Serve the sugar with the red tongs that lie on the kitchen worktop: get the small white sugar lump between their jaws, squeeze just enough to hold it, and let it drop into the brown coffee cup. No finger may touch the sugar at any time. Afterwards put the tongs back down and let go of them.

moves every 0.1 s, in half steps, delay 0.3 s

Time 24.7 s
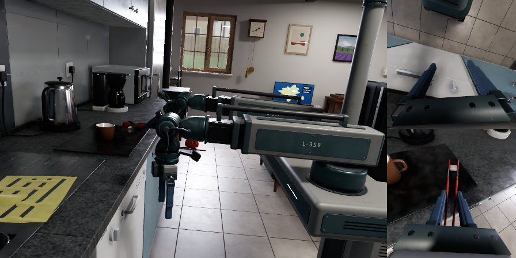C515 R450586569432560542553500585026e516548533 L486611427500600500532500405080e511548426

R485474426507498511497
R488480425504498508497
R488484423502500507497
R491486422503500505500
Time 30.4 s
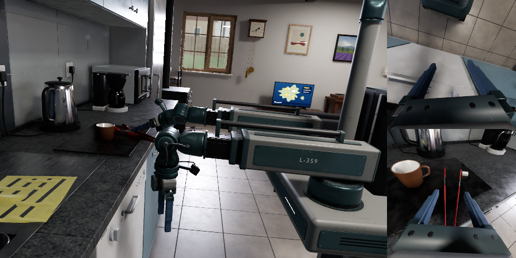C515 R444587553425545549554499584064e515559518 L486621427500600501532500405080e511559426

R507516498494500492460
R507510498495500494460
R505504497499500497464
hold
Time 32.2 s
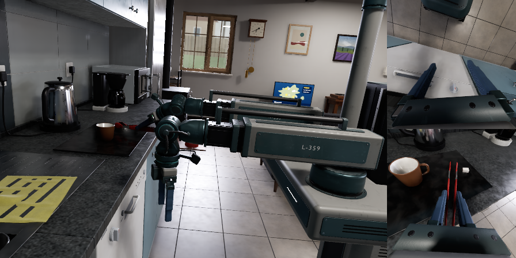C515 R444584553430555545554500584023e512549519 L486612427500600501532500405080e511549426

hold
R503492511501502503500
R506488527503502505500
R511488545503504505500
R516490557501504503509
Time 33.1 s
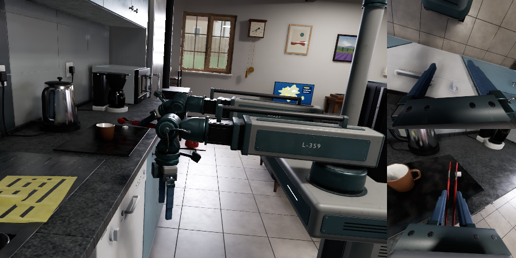C515 R446582563430553548557500582023e514549527 L486612427500600501532500405080e511549426

hold
hold
hold
hold
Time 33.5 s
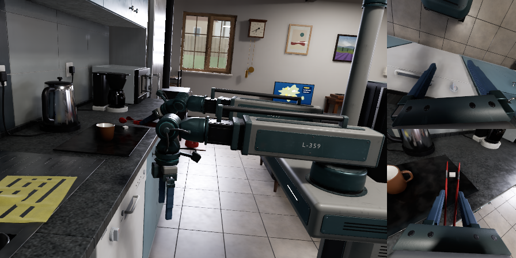C515 R447582566431553549558500582033e514549528 L486612427500600501532500405080e511549426

R501498498501500498500
R500502500499500497500
R494504505497500495500
R491506508
R489506507497500495500
R492508506495500494500
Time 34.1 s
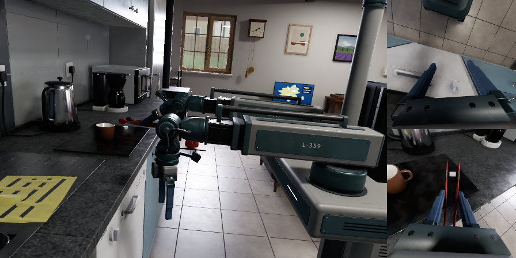C515 R446583566432555548558500582033e513549529 L486611427500600501532500405080e511549426

R499508502495500494500
R508508496495500494500
R508504494
R506502495499500497500
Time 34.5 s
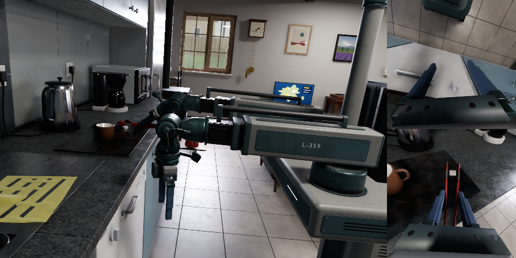C515 R445586568434559547558500582033e509549531 L486612427500600500532500405080e511549426

hold
hold
R502496501500500500497
hold
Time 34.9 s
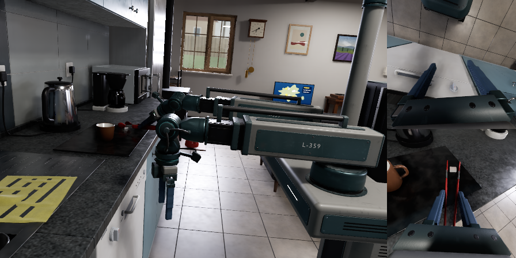C515 R445587567435561546558499582033e509549531 L486612427500600501532500405080e511549426

hold
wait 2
R503496499500500500497
hold
R503496499500500500497
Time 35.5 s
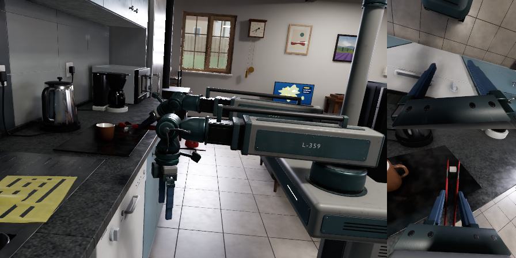C515 R445587567435561546558499582031e509549531 L486612427500600501532500405080e511549426

hold
R503496499500500500497
hold
hold
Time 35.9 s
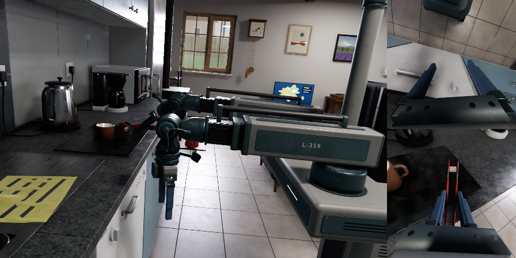C515 R445587567435561546558499582027e509549531 L486612427500600501532500405080e511549426

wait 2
R497490503501500504500
R492480504503500509500
R487468496508500513500
R481458481512500516500
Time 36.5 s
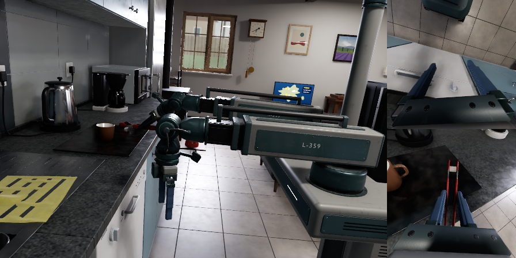C515 R445587567435560546558500582026e510549531 L486612427500600501532500405080e511549426

R484460457512500516500
R489468436508500513500
R492474426507500511500
R494478425506498508500
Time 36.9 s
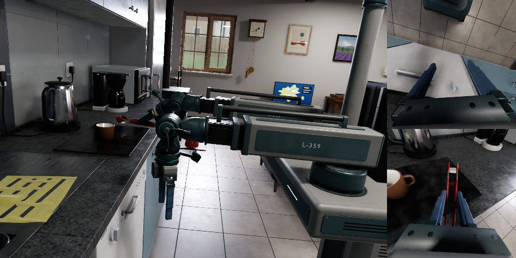C515 R441580563429550550558500582026e510549525 L486612427500600500532500405080e511549426

R497482424505498506500
R497486424503500505500
R497488424
R497490422501498503500
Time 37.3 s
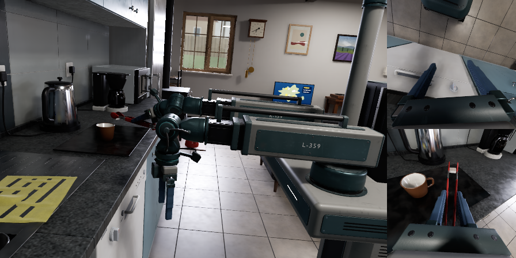C515 R440576547426543551557500582026e511549512 L486612427500600500532500405080e511549426

R499490422501498503500
R499492424
R501494431
R501496442500498500500
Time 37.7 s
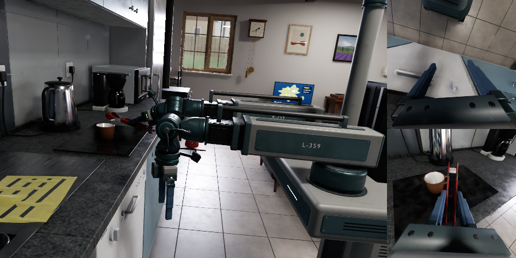C515 R439574530425541552557501582026e511549498 L486612427500600500532500405080e511549426

R500496458
R500496473
R502496488
hold
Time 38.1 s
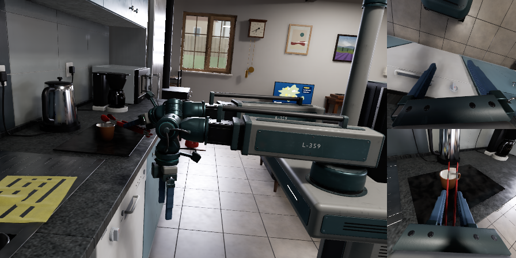C515 R438574518424540551556501583026e510549489 L486612427500600500532500405080e511549426

hold
hold
hold
hold
hold
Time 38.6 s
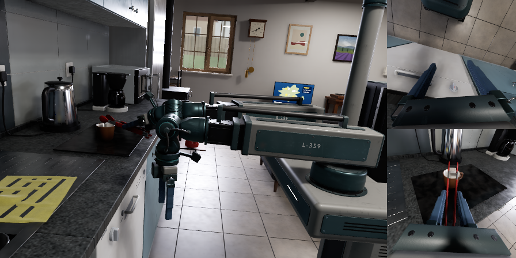C515 R438574516424541551556501583026e510549488 L486612427500600501532500405080e511549426

hold
hold
R502496501500500500505
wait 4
R502496501500500500497
hold
hold
hold
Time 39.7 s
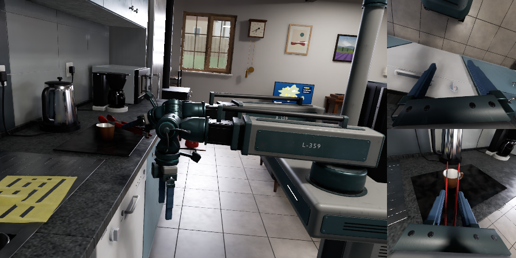C515 R438574516424541551556501583032e510549488 L486612427500600501532500405080e511549426

hold
hold
hold
R500496515502502501500
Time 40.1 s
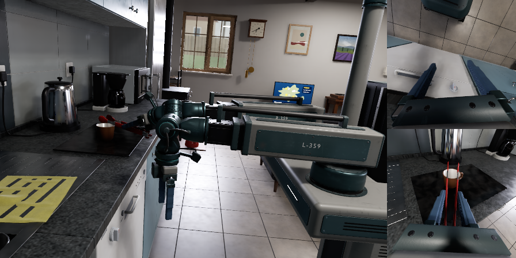C515 R438574516424541551556500583030e510549488 L486612427500600501532500405080e511549426

R498496533502506501500
R494496561500514500500
R490496585500520500500
R489496601500522500500
R492496606500522500500
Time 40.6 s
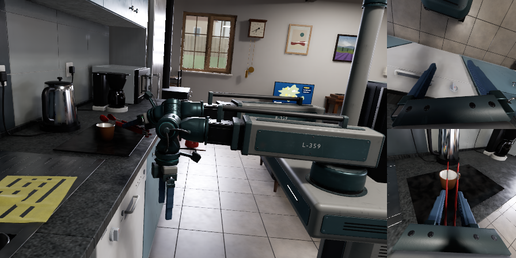C515 R437574523427541555560500580030e508549491 L486612427500600501532500405080e511549426

R493496609500524500500
R495496610500526500500
R495496610500526500500
R497498610500526500500
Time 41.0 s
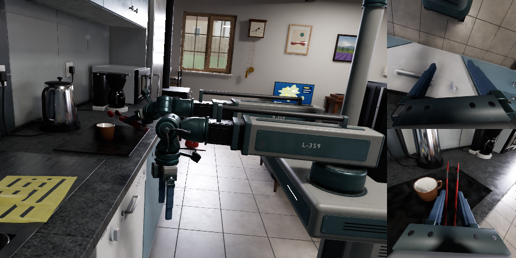C515 R435574546437541567573500569030e499549504 L486612427500600501532500405080e511549426

R499500611498528499500
R502504607496528499500
R502504607496528499500
R502504607497530497500
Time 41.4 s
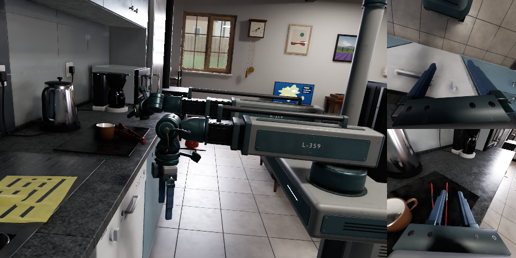C515 R434575570452542577585500553029e488549518 L486612427500600501532500405080e511549426

R504506608497530497500
R504508608494530498500
R505508606494532500500
R505508606494534498500
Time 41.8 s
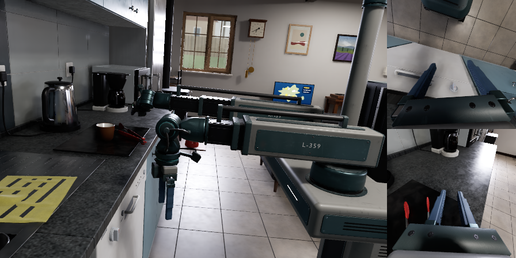C515 R434577593470545584594500534029e476549534 L486612427500600501532500405080e511549426

R505510604494534498500
R505510604492534500500
R505510604494536500500
R503508599494538500500
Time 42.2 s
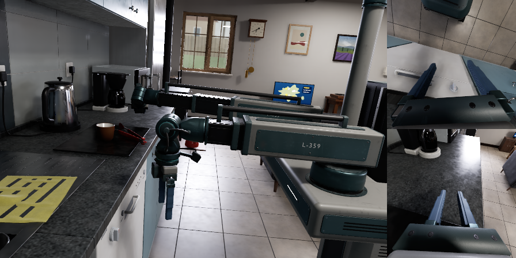C515 R434580617492549587600500510029e463549553 L486612427500600501532500405080e511549426

R501506597496538501500
R500504594496536501500
R499502584497534501500
R498498568497528501500
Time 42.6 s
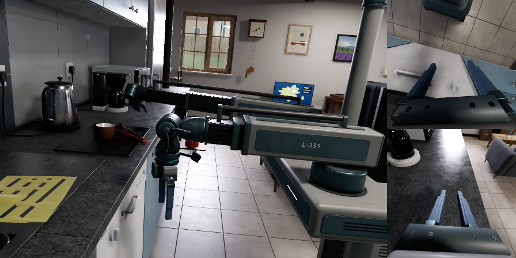C515 R435582639515553583598500482029e447549576 L486612427500600501532500405080e511549426

R500496546500520500500
R500494527500512500500
R501494511500506500500
hold
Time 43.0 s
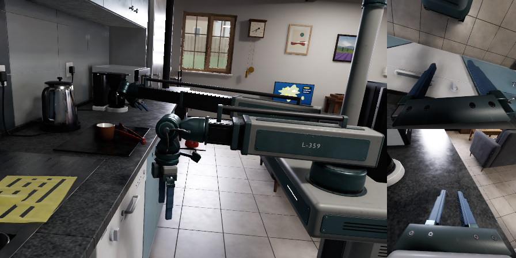C515 R434584654532555577592500462029e436549593 L486612428500600500532500405080e511549426

hold
hold
hold
R502494486500492500535
R503494470500486500500
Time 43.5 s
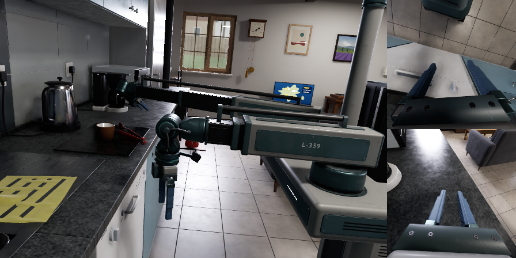C515 R434583656534555577591500459029e434549595 L486612427500600500532500405080e511549426

R504490447502476501500
R503488430504468499500
R504484420506464500500
R503482417506462500500
R500480414508462500500
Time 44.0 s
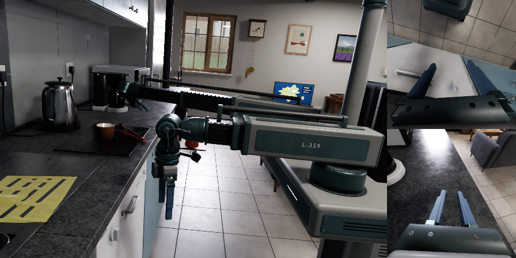C515 R434583648524554581596500472033e443549583 L486612428500600500532500405080e511549426

R496478411508464500500
R496478405508464500500
R496478400508464500500
R497480396508464502500
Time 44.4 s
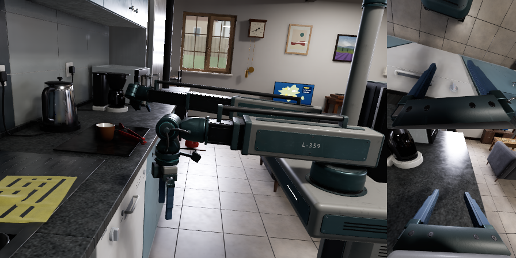C515 R434580630500549587600501499064e458549563 L486612427500600500532500405080e511549426

R496484392506464502500
R497488390504466501500
R499492389502466501500
R502496387500468500500
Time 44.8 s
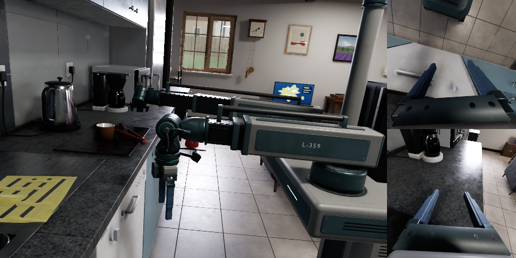C515 R433576608477543587597500526064e473549543 L486612427500600500532500405080e511549426

R502496385499470502500
R504496388499470502500
R505498390500470500500
R508498394500472500500
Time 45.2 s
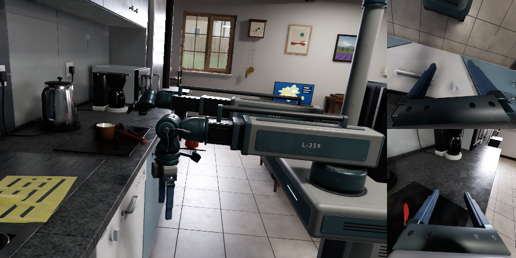C515 R433575584456542579587500549064e486549526 L486612427500600500532500405080e511549426

R508498402500476500500
R508498429500482500500
R506498454500488500500
R505498478
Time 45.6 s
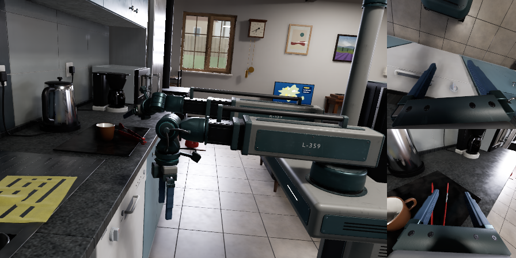C515 R434575560440542569575500566064e496549513 L486612427500600500532500405080e511549426

hold
hold
hold
R502502501 L500502500
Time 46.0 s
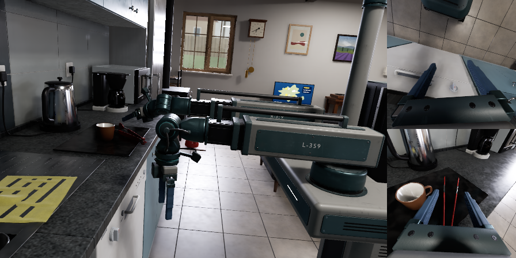C515 R434575552436542564571500571064e499549510 L486612427500600501532500405080e511549426

R502514501e499518502 L500514500e500518500
R500532500e499532502 L502530501e500532500
R500540500e499542502 L503542499e502542501
R503538499e502542501 L503540499e500542500
R503526499e502528501 L502526501e500528500
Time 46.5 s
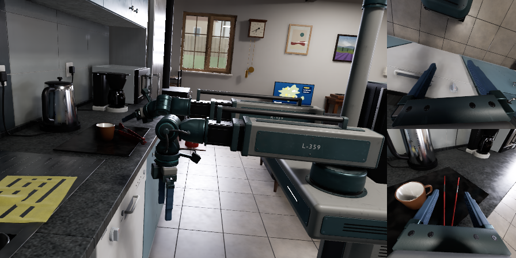C515 R434578552436542564571500571064e499552510 L486614427500600501532500405080e511552426

hold
hold
hold
hold
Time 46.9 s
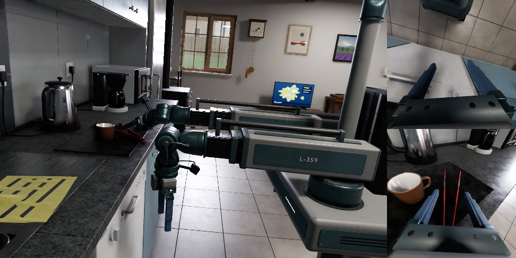C515 R434585552436542564571500571064e499559510 L486621427500600501532500405080e511559426

R502504501496500499500
R502510501495500496500
R496516505494500494500
R489520507492500491500
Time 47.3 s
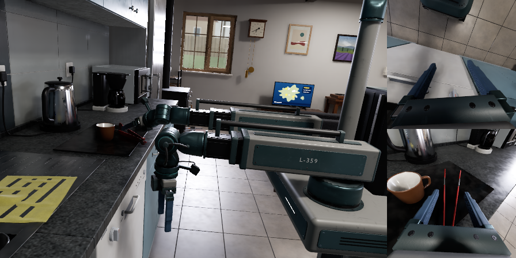C515 R434585552436543564571500571064e499558510 L486621427500600501532500405080e511558426

R492524506490502491500
R497522501490502491460
R503516499492500493460
R505510497495500494460
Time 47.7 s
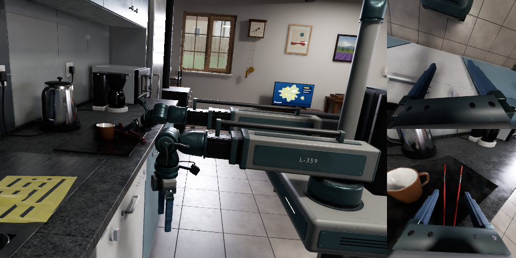C515 R432590553439550561571500570064e495558512 L486621427500600501532500405080e511558426

hold
hold
R502498501500500500467
hold
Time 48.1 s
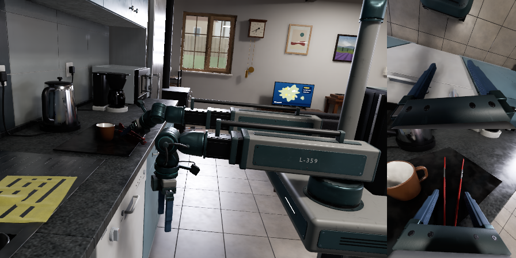C515 R433593553441555560571500570056e494558513 L486621427500600501532500405080e511558426

hold
hold
hold
hold
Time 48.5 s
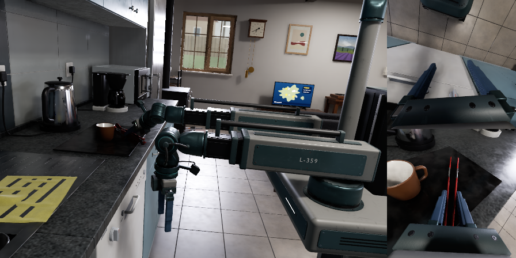C515 R433593553441555560571500570024e494558513 L486621427500600501532500405080e511558426

R501492498 L501492498
R501480498e502482501 L501480498e500482500
R503462499e502468501 L502464501e500468500
R504452501e504458501 L502454501e500458500
R502452501e502456501 L502454501e500456500
R502466501e502470501 L503466499e500470500
R503484499
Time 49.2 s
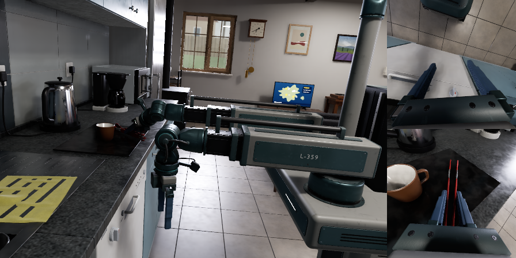C515 R433588553441555560571500570024e494552513 L486616427500600501532500405080e511552426

hold
hold
R502496501499500502500
hold
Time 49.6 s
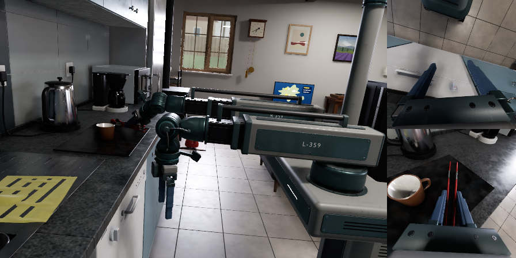C515 R433583553441555560571500570024e494548513 L486611427500600501532500405080e511548426

R501496503
R501496511500502500500
R500496525500506500500
R498496546500512500500
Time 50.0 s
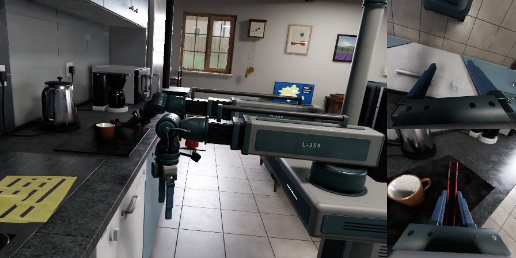C515 R433583553441555559571501570024e494548513 L486611427500600501532500405080e511548426

R497496564500518500500
R497496583500522500500
R498496594500524500500
R498494600502528501500
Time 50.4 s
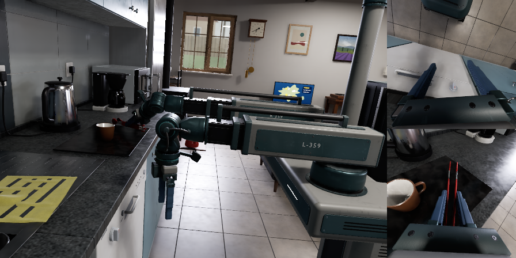C515 R432583560445555563576501565024e490548518 L486611427500600501532500405080e511548426

R501494599502528501500
R501496597500528500500
R503496599500530500500
R503496599500530500500
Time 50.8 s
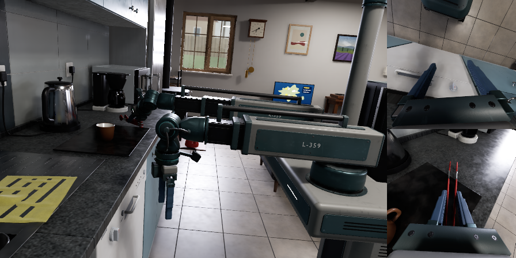C515 R431583581458555572587500550024e480548531 L486611427500600501532500405080e511548425

R505494598502530501500
R507494599502532501500
R506494596502532501500
R506496596500534500500
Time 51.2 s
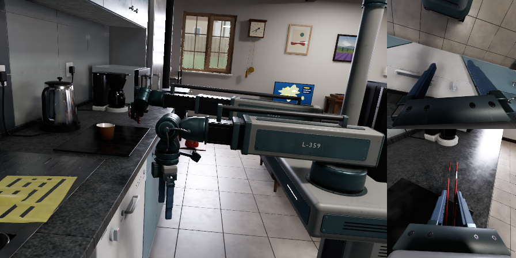C515 R431583602475555580595500530024e469548547 L486611427500600501532500405080e511548425

R508496597500534500500
R508494597502536501500
R508494595502536501500
R507494590500538500500
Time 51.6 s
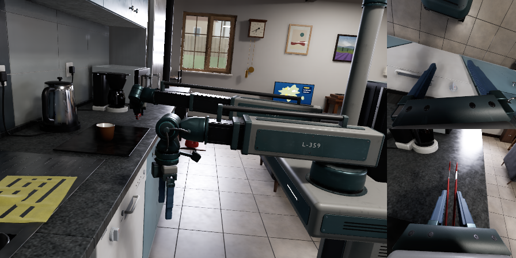C515 R432583624495555583600500505024e456548564 L486611427500600501532500405080e511548425

R507494584500536500500
R505494573500532500500
R503494558500528500500
R501494536500520500500
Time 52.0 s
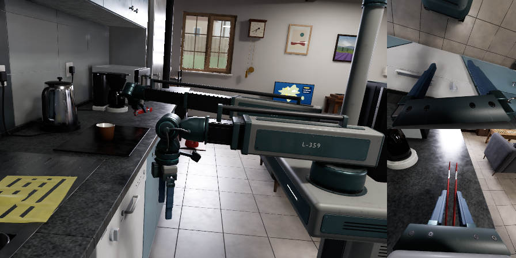C515 R433583644518555581597500478024e442548584 L486611427500600500532500405080e511548425

R502494520500510500500
R504492508500504500500
hold
hold
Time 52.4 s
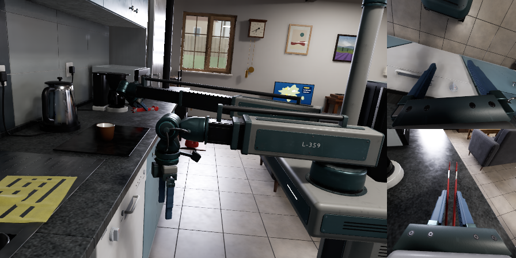C515 R434584655533555577592500460024e435548595 L486611427500600500532500405080e511548426

R501494498
R501500498e498506499 L503504499e500506500
R503516499e498522499 L503518499e500522500
R503532499e499536502 L500536500e497536501
R502542501e499544502 L500546500e497544501
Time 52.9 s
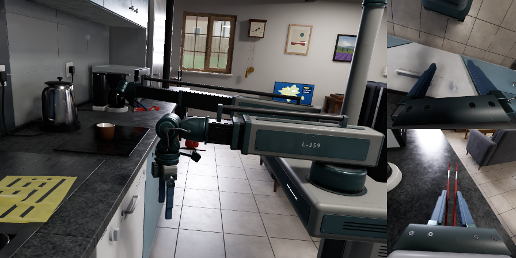C515 R434584656534555576591500460024e434549596 L486611427500600500532500405080e511549426

R501540498e498546499 L501544498e500546500
R501528498e498536499 L503532499e500536500
R501510498e498518499 L503516499e500518500
R503498499500500500500e498504499 Le500504500
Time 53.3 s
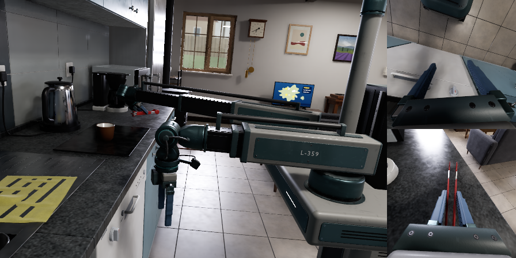C515 R434592656534555576591500460024e434558596 L486619428500600500532500405080e511558426

hold
hold
hold
R503496499500500500540
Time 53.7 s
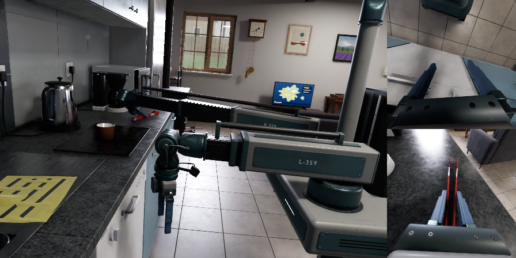C515 R434595656534555577592500460024e434560595 L486623428500600500532500405080e511560426

hold
hold
hold
hold
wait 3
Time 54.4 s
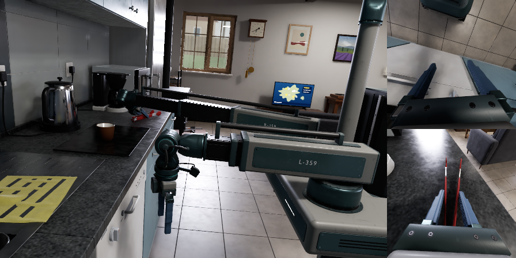C515 R434595656534555576592500460050e434560596 L486623428500600500532500405080e511560426

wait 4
R501496496
hold
hold
hold
R503492499 L501494498
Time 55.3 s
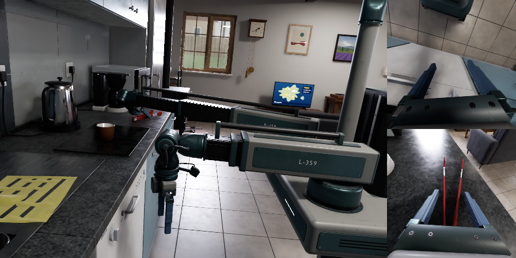C515 R434595656534555576592500460064e434560595 L486623428500600500532500405080e511560426

R503482499e497486501 L501484498e500486500
R500468500e497472501 L503470499e500472500
R500454500e498462499 L503454499e500462500
R503442499e497456497 L502442501e500456500
R503440497e499456496 L500440500e498456499
